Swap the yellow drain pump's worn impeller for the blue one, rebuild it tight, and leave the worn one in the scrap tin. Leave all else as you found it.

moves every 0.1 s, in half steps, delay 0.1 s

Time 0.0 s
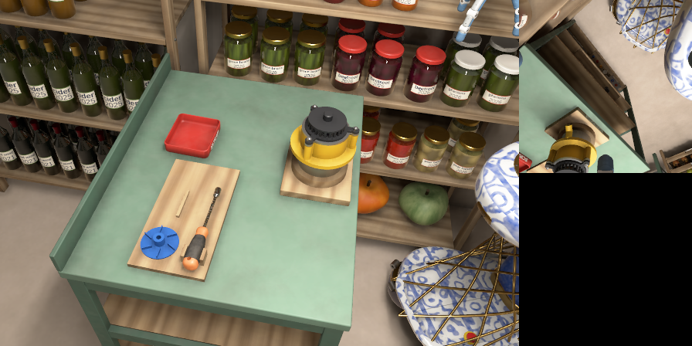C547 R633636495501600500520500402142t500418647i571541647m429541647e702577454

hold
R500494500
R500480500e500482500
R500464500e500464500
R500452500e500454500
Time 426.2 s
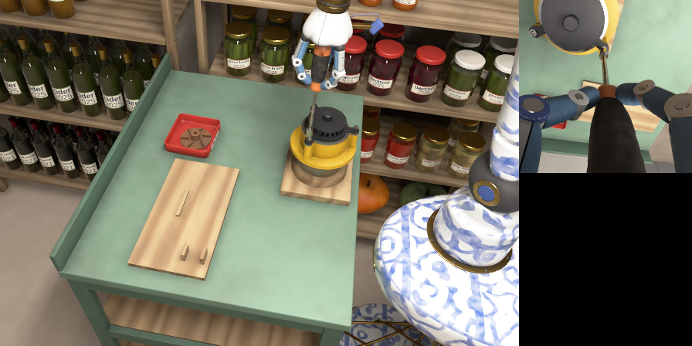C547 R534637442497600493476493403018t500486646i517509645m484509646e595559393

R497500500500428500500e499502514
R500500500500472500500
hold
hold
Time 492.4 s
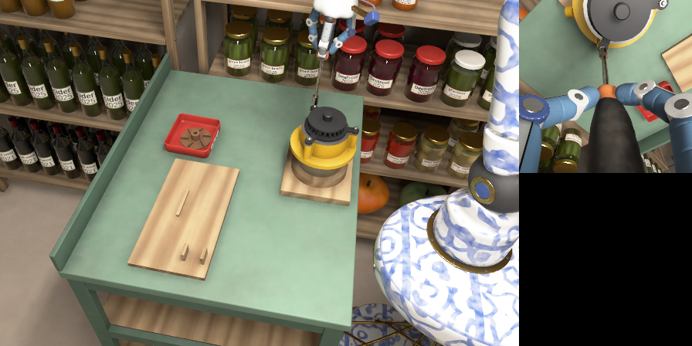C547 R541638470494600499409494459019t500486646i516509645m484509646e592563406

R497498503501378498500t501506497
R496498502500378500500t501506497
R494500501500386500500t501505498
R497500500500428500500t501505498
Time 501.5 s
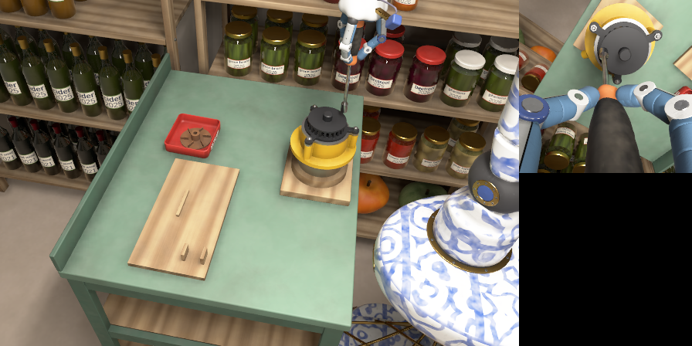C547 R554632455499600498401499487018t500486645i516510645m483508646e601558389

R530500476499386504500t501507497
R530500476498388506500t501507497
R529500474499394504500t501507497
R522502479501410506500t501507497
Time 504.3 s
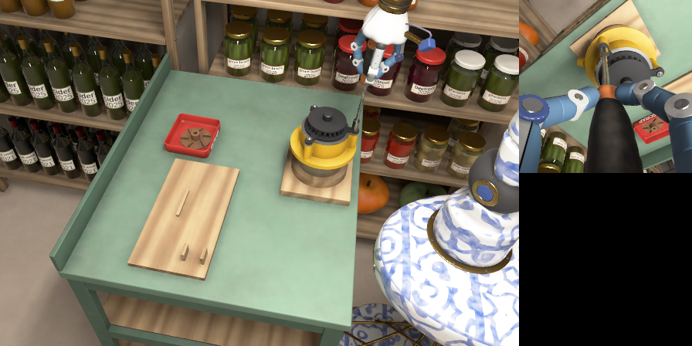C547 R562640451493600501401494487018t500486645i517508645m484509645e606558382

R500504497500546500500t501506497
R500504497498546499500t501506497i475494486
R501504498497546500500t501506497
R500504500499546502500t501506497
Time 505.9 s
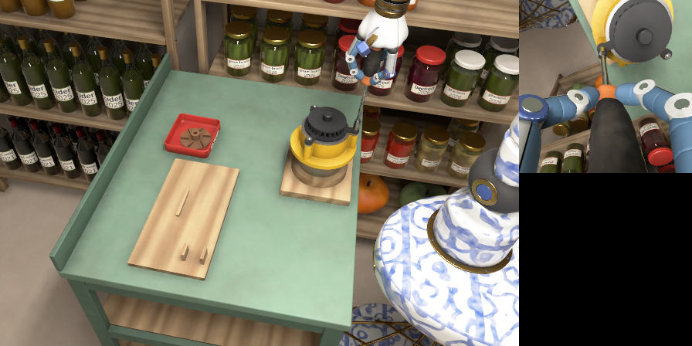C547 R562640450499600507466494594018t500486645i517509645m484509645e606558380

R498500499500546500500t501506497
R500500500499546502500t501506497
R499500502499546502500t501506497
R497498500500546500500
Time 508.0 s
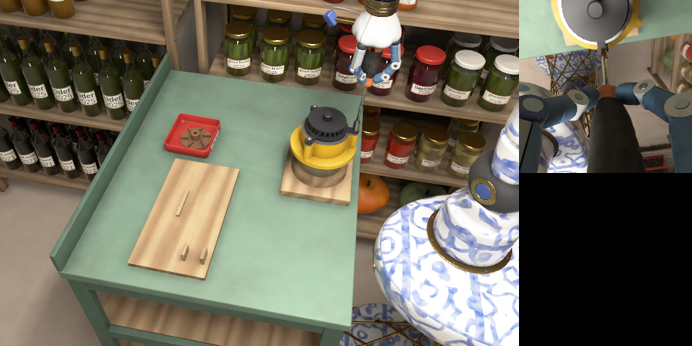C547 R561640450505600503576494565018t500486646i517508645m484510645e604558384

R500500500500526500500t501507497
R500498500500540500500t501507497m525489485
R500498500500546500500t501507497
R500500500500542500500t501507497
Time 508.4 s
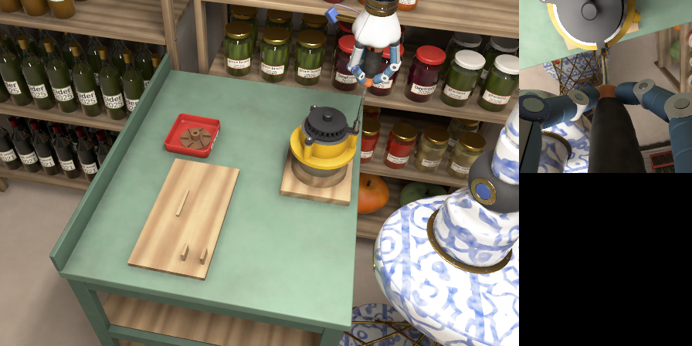C547 R561640450506600502588494548019t500486646i517508645m485510645e603558385

R499500502500530500500t501507497
R499498502500520500500t501507497i472498486
R501500498500494500500t501507497m524486484
R501500498t501507497
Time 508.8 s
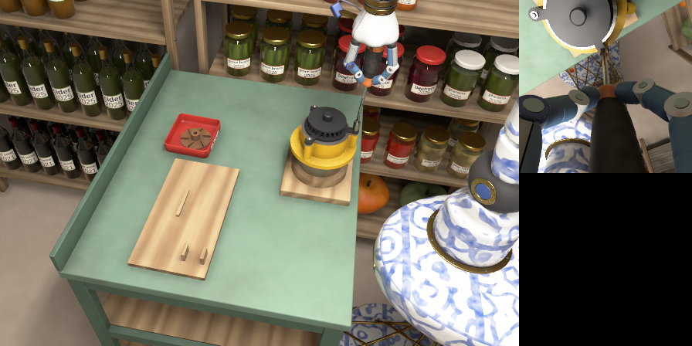C547 R561640450506600500595494531019t500486646i518508645m485511645e603558385

Rt501507497
Rt501507496
Rt501507496
R500498500500504500500t501507496
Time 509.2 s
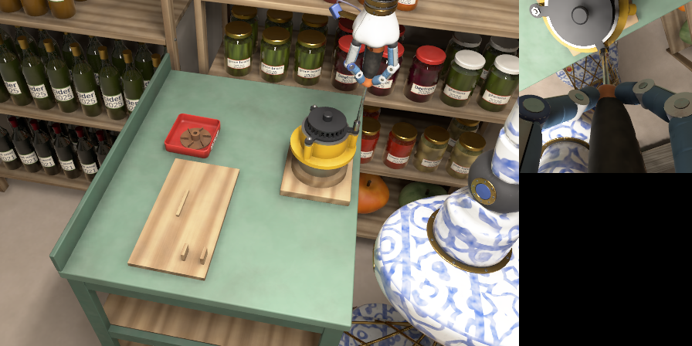C547 R561641450506600501593494536018t500486645i517508645m485510645e603558385

R500498500500512500500t501507496
R499498502498520499500t501507497
R500498503498522499500t501507497m524486484
R502498501500518500500t501507497
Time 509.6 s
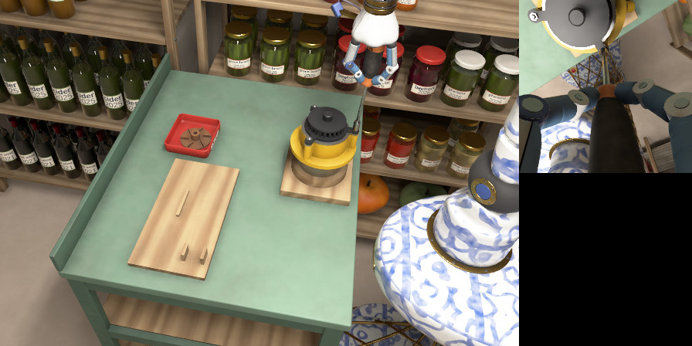C547 R561640450506600500597494525019t500486645i517508645m485511645e602558386

R501498498t502508496
R501498498500504500500t502508496m524485484
Rt502508496i471499486
R500498500t502508496
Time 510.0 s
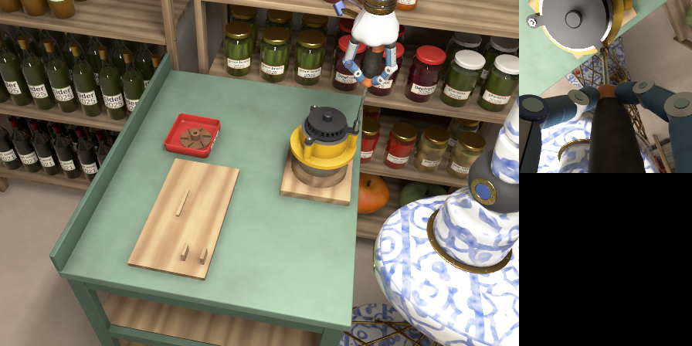C547 R561640450506600500598494521018t500486645i517508645m485511645e603558386

R500498500500488500500t502508496m523485484
R500498500500460500500t502508496
R501488498500434500500t502508496i472499486
R500470497498414499500t502508496i472497486m524487485
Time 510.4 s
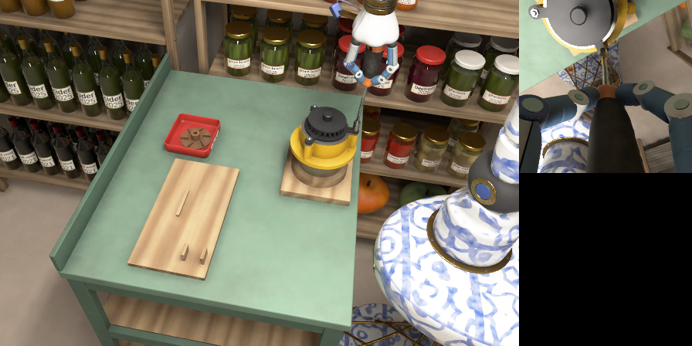C547 R561640450506600501588494547018t500486645i515510645m482507646e603558385

R500456497496400499500t502508496i473494484m526490485
R497460497494390498500t501508497i476490485m528493485
R493470497494386498500t501508496i478488485m530495484
R485484493493384499500t501508496m530496484
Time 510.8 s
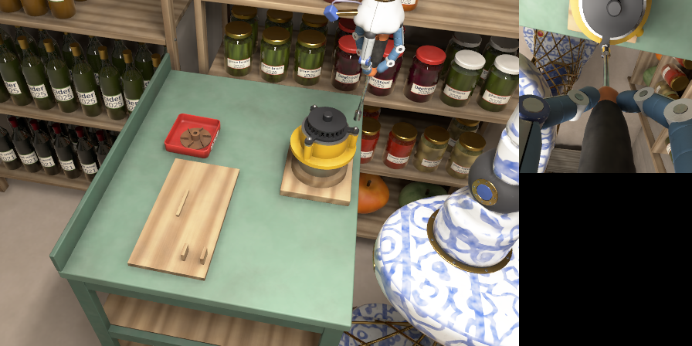C547 R560632449505600502530496595019t500486646i511513644m480504646e604558383

R478494490491384498500t501508496i478488485m531496484
R473500489493384499500t501508496i479487486m531497484
R473502489492382501500
R473502489492384501500t501508496i481489488m531497484
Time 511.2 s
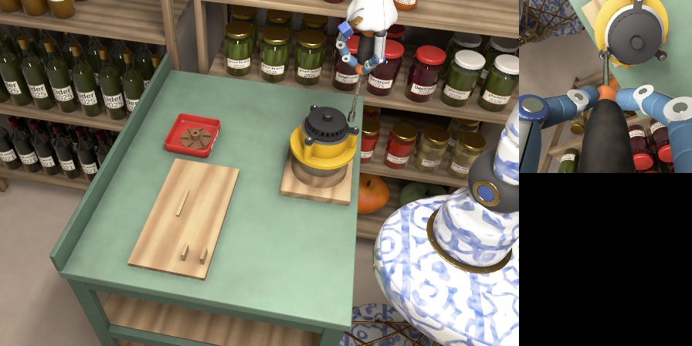C547 R555632447504600500448502585018t500485646i514510645m481506646e603558384

R473500489493384502500
R473500489493384505500i478491487
R474500487493382505500
R473500489496382505500
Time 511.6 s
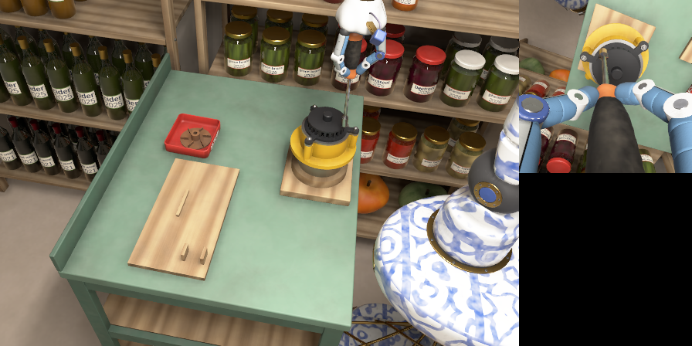C547 R549632444502600498401503516018t500485646i517508645m484509646e602558386

R473500489496384505500
R473500489496384505500m527492484
R473502489496384505500i475493486
R473502489497382507500t501508496
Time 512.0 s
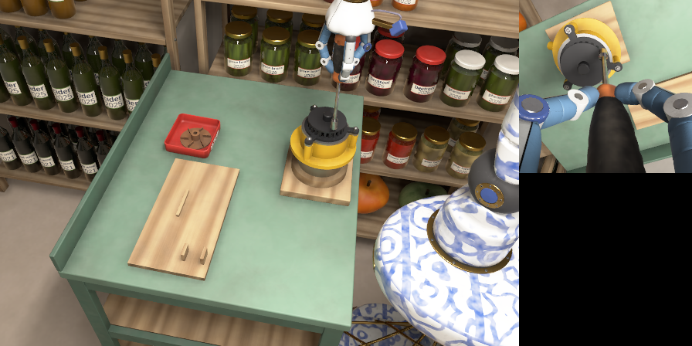C547 R544632442501600496423498437018t500485646i517508645m484509646e600558387

R473500489498384509500t501508496
R476500488499390507500t501508496
R479500491499406507500t501508496
R485500493499432504500t501508496
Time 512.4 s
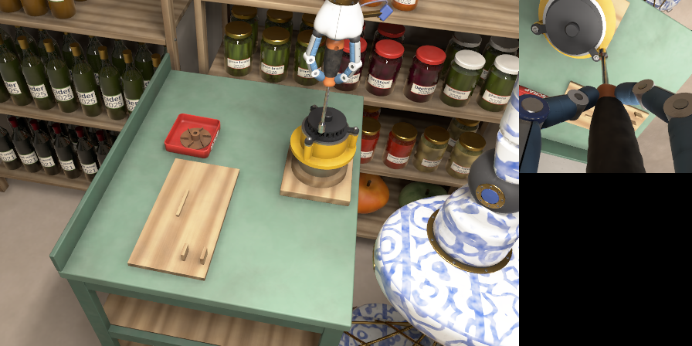C547 R538633440499600494490494401018t500485646i517508645m484509646e598558388

R491498495500460503500t501508496
R497498497500482503500t501508496
Rt501508496m526492484
R502500501500500500500t501508496i475494486
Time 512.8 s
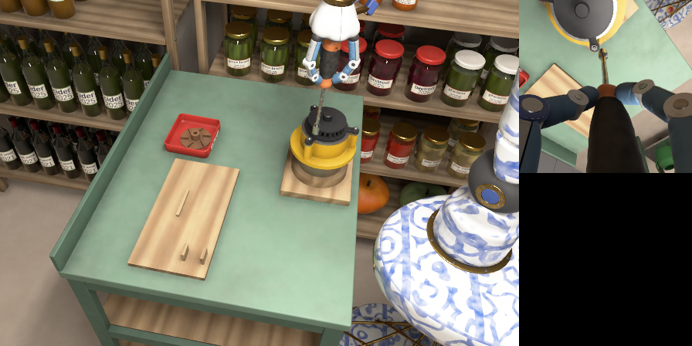C547 R537633439499600494509494401018t500485646i517508645m484509646e598558389

Rt501508496
R493506505500506500500t501508496
R483520515500518497500t501508496
R481530518500530497500t501508496
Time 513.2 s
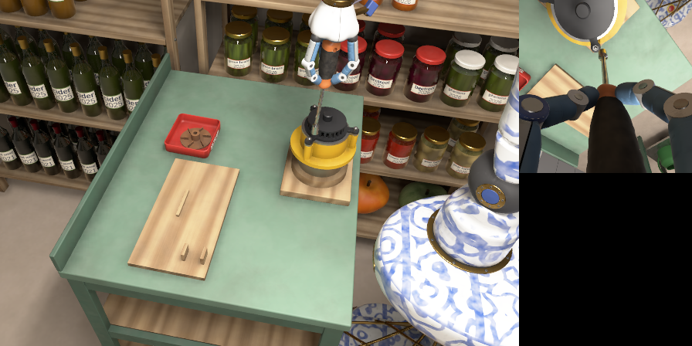C547 R536634440499600494504494400018t500485646i517508645m484509645e596559390

R487526513501534498500
R499518502500534500500
R503514500500532500500i474494486
R502512501500534500500
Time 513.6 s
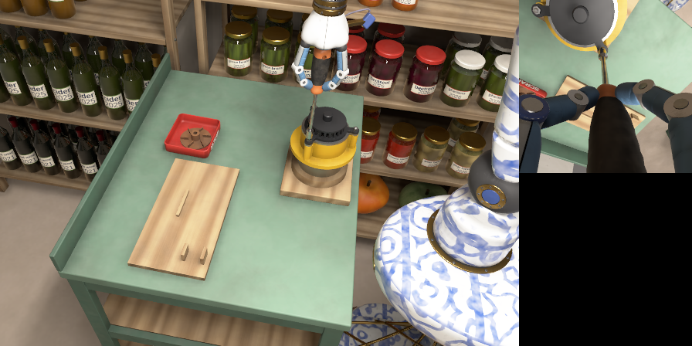C547 R534639442499600494479494402018t500485646i517508645m484509645e594559392

R502508501502540501500t501508497
R501506498500546500500t501508497m526492485
R501506498500546500500t501508497
R500506500500546500500t501508496
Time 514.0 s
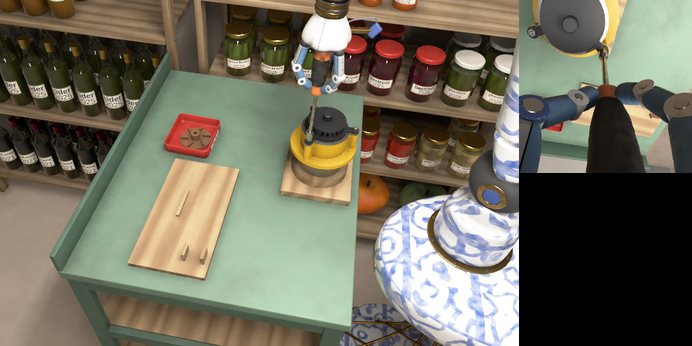C547 R534640442497600496450495414018t500486646i517508645m484509645e595559391

R501506498500546500500t501508496
R501506498500546500500
R500506500500546500500
R500506500500548500500
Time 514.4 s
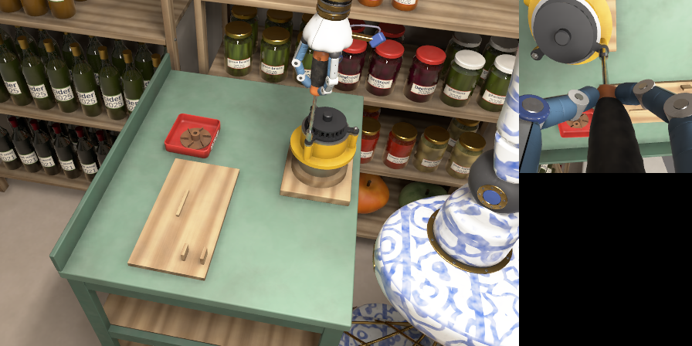C547 R535640442496600497424495435018t500486646i517508645m484509645e596559390

R501504498500546500500
R501504498500546500500
R500506497500546500500
R498506499500546500500
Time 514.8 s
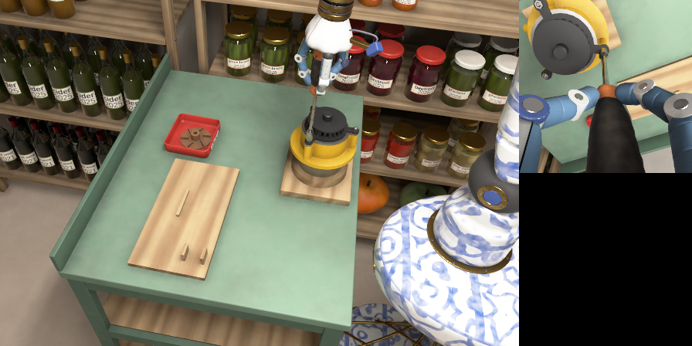C547 R535640441495600499407495465018t500486646i517508645m484509645e597559389

R500504500499546502500
R501504498497546500500
R501506498498548499500
R500504500500546500500
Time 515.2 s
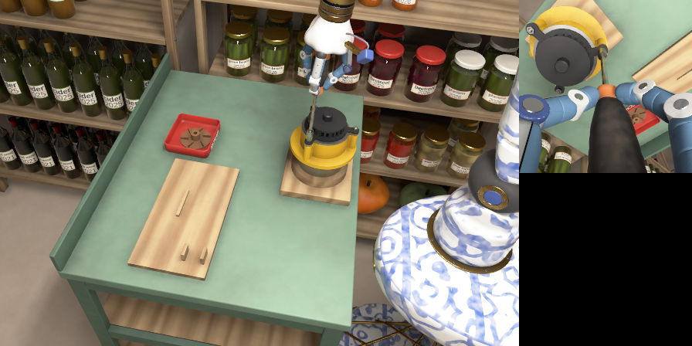C547 R535640441495600500400495498018t500486646i517508645m484509645e597558389

R498504499500546500500
R500504497500546500500
R500504497500548500500
R498504499500546500500
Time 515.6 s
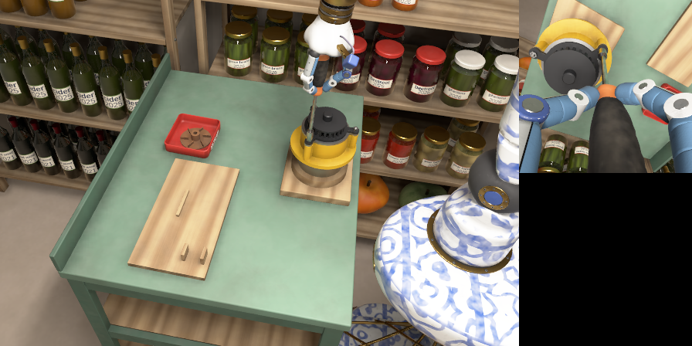C547 R535640441495600502405494532018t500486646i517508645m484509645e598558388

R500504500500546500500
R500504500500546500500t501507496i473495485m525491485
R498504499500546500500
R498504499500548500500
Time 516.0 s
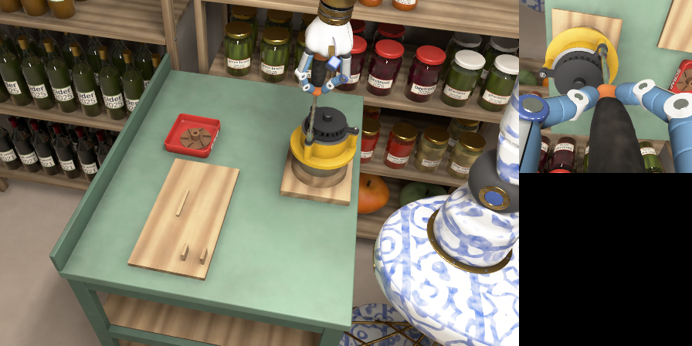C547 R535640441496600504421494561018t500485645i516508645m484509645e598558388

R498504499498548499500t501508497
R500504497498546499500t501508497
R498504499500546500500t501508497
R500504500500546500500t501508496
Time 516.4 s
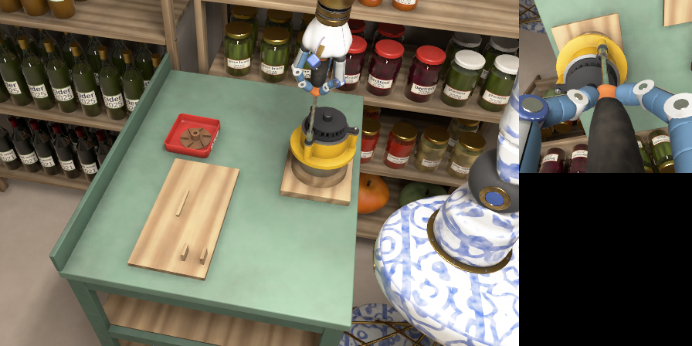C547 R534640441498600505446495584018t500485646i516509645m484509645e597558388

R500504500500546500500t501507496
R498504499500546500500t501507496
R498504499500546500500t501507497
R497504500500546500500t501507497
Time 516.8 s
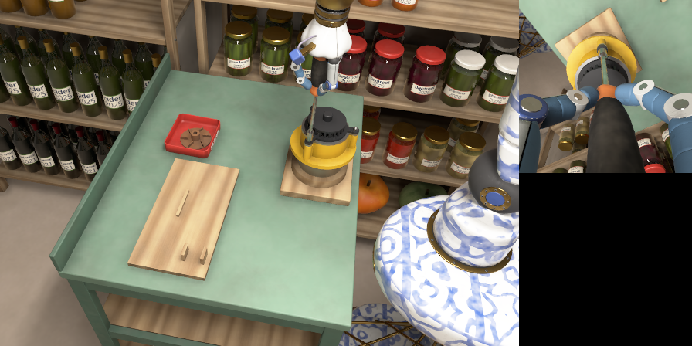C547 R534640441500600506478494597018t500485645i516509645m484508645e597558388

R497504500500546500500t501507497
R498504499500546500500t501508497i474494485
R500500500500546500500t501508497
R500498500499546502500t501508497
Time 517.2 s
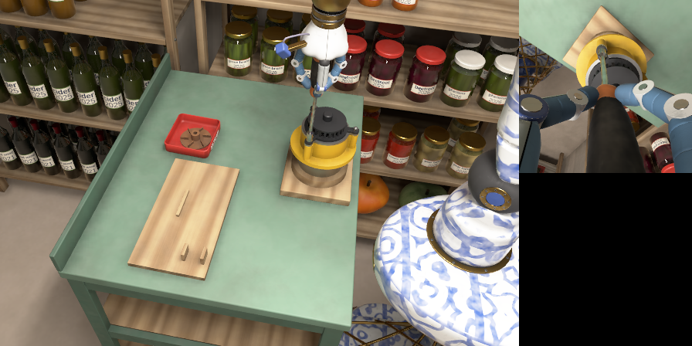C547 R534641441502600506511494599018t500485646i516509645m484508645e596559389

R499498502499546502500t501508496m526493485
R499498502500546500500t501508496
R500498500500546500500t501508496
R498498499500546500500t501507496
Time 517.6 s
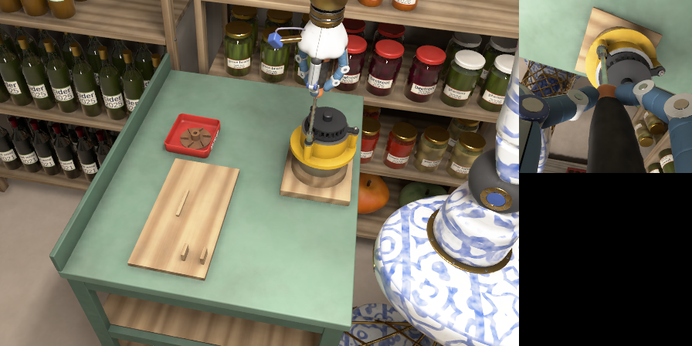C547 R534641441503600505544495590018t500485646i517508645m484509645e595559389

R500498500500548500500t501507496
R499498502500538500500t501507497
R500498500500520500500t501507497m525491485
R500498500t501507497
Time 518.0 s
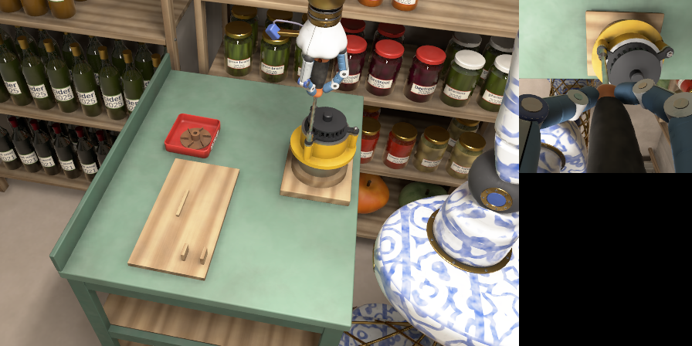C547 R534641441504600503565494575018t500485646i517507645m485510645e594559390

Rt501508497m525489485
Rt501508497i472496485
Rt501508497
Rt501508496
Rt501508496
Rt501508496i472497485m524489485
R500498500500506500500t501507496
R501498498502514501500t501507496
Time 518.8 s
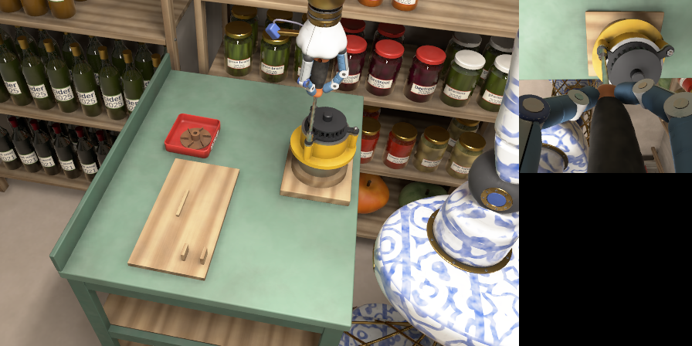C547 R534641441504600503566494575018t500486646i517508645m484510645e594559390

R501498498502520501500t501507496
R500498500500522500500t501508497m524489485
R499498502500516500500t501508497
R500498500500508500500t501508497m524488485
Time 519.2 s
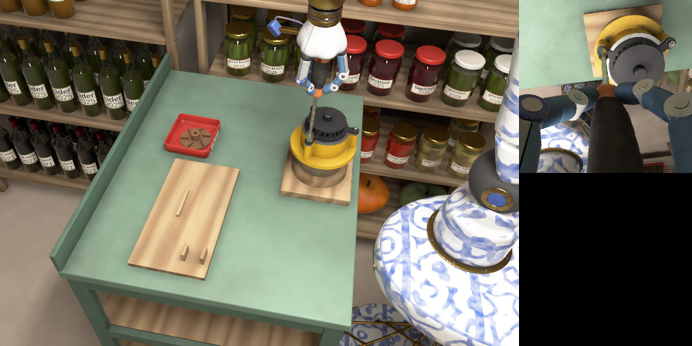C547 R534641441505600503576494565018t500485646i517508645m485510645e593559390

Rt501508496
Rt501508496
Rt501508496m523488486
R500498500500488500500t501507497i473498486m522489487
R500496500500470500500t501507497
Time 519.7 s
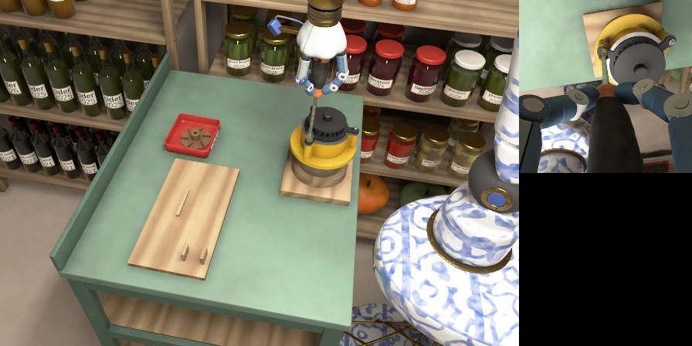C547 R534641441505600503576494565018t500486646i517508645m484510645e594559390

R503474500500458500500t501507497i474498487
R501444498500456500500t501507497m523491487
R489432488503448497500t501507497i476494487
R469442478505436494500t501506497i476491486m525494487
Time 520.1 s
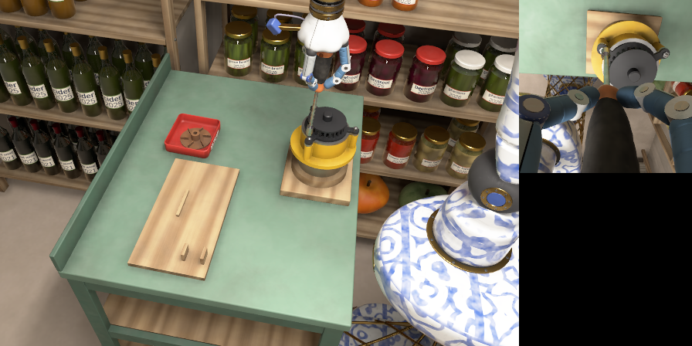C547 R534633440503600504553494585019t500486646i514512645m482507646e596559388

R454466471506424492500t501506497i477491486m525495487
R448490466506416489500t501506497i478491487
R446504461507410488500t501506497m526495487
R446506461506410487500t501506497m526496487
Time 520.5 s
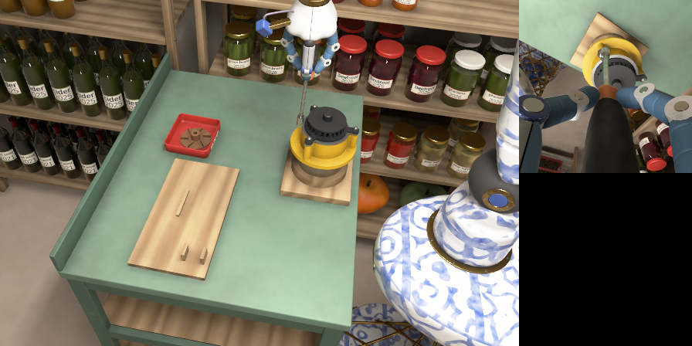C547 R524627434505599512497489599019t500485646i514511645m482507646e592559388

R446504461504410485500t501506497
R447506464505410484500t501507497i479492488
R445506463505412481500t501506497
R446506461506412479500t501506497i479492488m526496487
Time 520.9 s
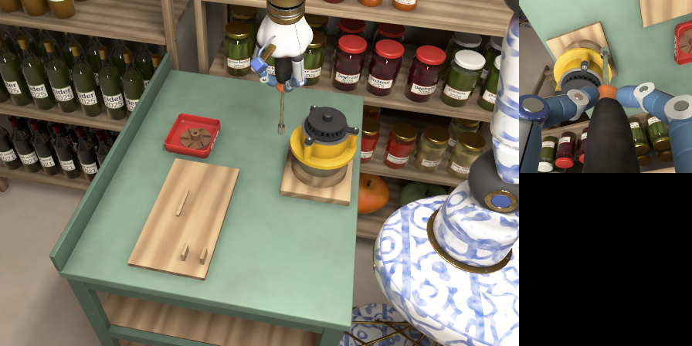C547 R513629426506598519435489575019t500485646i515510645m482507646e585561389

R447512464505412478500t501506497i479492488
R449520464506414477500
R449530464509418474500t501507497
R451540465513422472500t501507497
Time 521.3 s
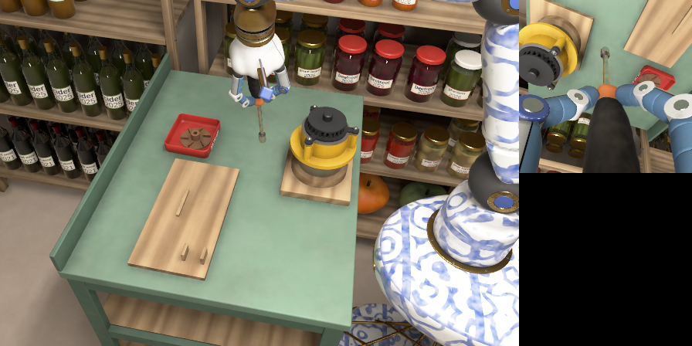C547 R502632419508596528402502522019t500485646i516509645m483508646e575564390

R454554468514428470500
R457564470517434470500
R460572470518440468500t501506497m525495487
R461574471519444467500
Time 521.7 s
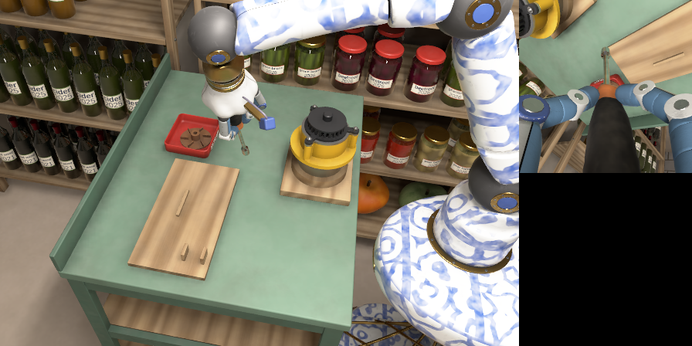C547 R492644413511589543407525472019t500485646i516509645m483509646e562570388

R463576473519446464500e429548492
R463578473517448463500
R465578474517452460500
R464578471517452457500
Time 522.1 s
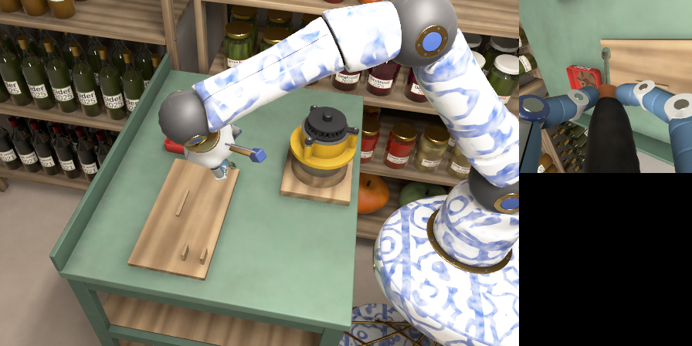C547 R484660407514579559435553446019t500485646i516509645m484509646e547582385

R465582474515454456500
R466586475514458457500
R472596480512468466500
R481608485509478476500
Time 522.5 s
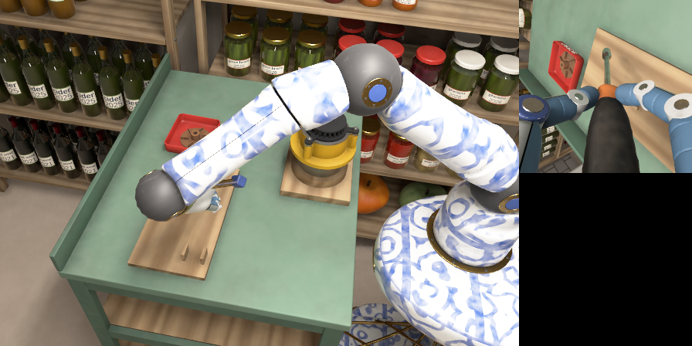C547 R477678402517567573475574438019t500486646i516509645m484509646e533600378

R491614492504488485500
R496612499
R500592500
R502564501m525493486
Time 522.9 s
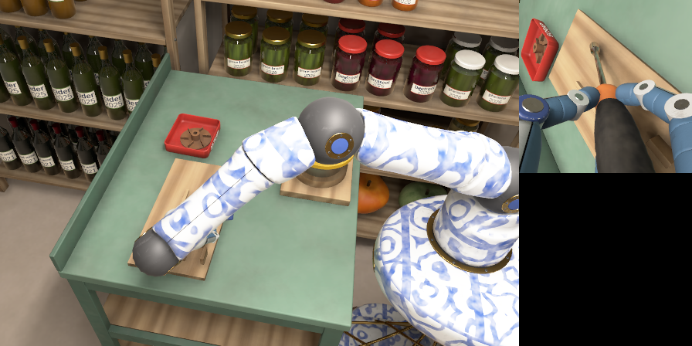C547 R475701401518562576487578439019t500487644i517510646m484511646e526616375

R502538501t501503499m525491485
R500524500t501502500m524490485
R500516500
R500512500i475491485
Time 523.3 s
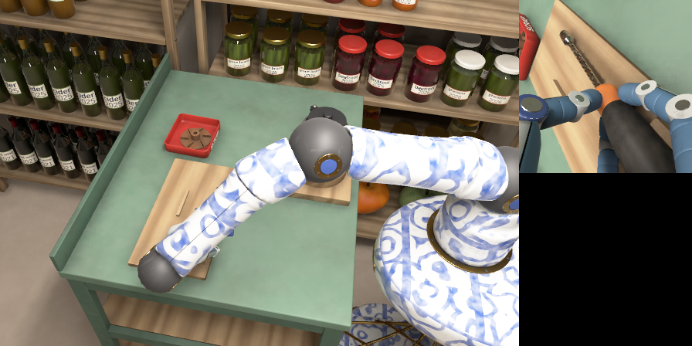C547 R475709401518562577486579440019t500488643i517511646m484512647e525621374

R500508500
hold
hold
Ri478491487m522490487
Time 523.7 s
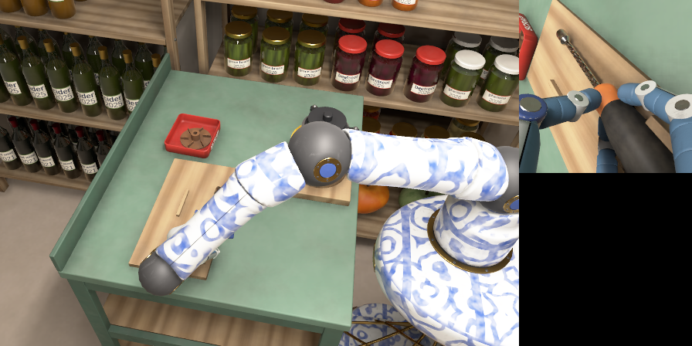C547 R475709401518561577486579440019t500487643i517511646m484512647e525621373

R500504503t500501500i489496495m511496495
R500502503t500499500i500501500m500501500
R500500503i501501500m499501500
Rt500498501i501501500m499501500
R502498501t500497501i501501500m499501500e501494511
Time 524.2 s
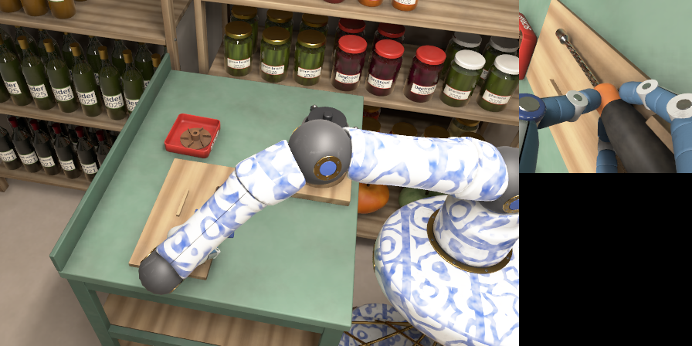C547 R475709401517562576486578439023t500487642i519512647m482513647e525620374

R502496501t500495501i503502499m497502499e501494511
R500492503t500484503i508505499m491505499
R499488502t500481503i509505500m490504499
R500482500t500486502i507503500m492503500
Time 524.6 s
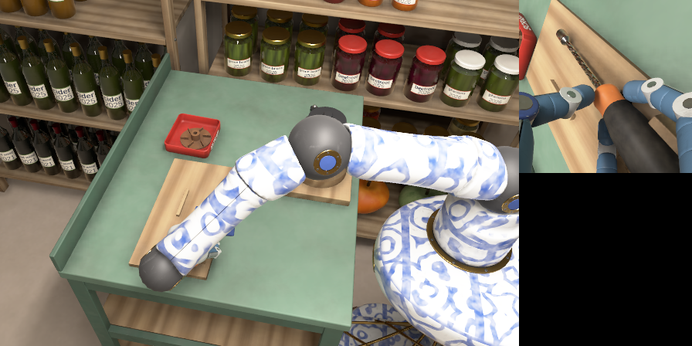C547 R475708401517563576486578439041t500473645i525515646m475516646e525619375

R500474500t500494501m496501500
R500464500m499500500
R500456500
R500456500
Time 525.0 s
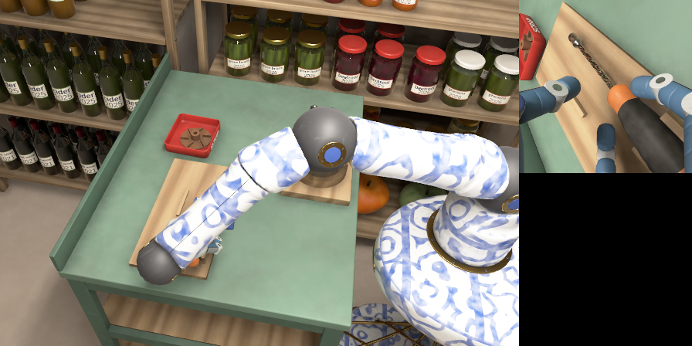C547 R475701401517563576486578438050t500467646i529516646m472517646e527614376

R502472501
hold
R500498500
hold
R501496498t500496500i503502500m497501500
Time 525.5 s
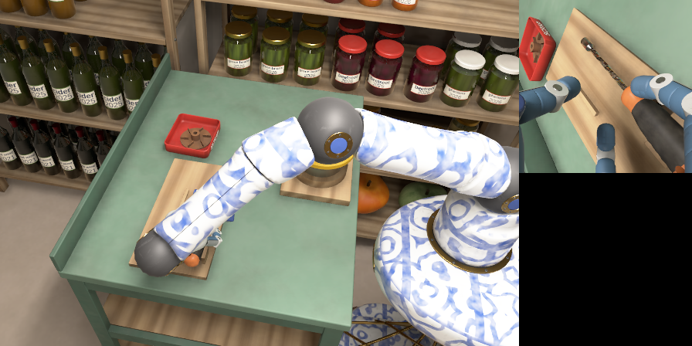C547 R475697401517563576486578438050t500467646i529516646m472517646e528612376

R501480498t500491500i508505500m492504500
R503456500t500486500i512507500m488507500
R511424499497502503500t500483500i515508500m485509500
R521400499493504505500i511506500
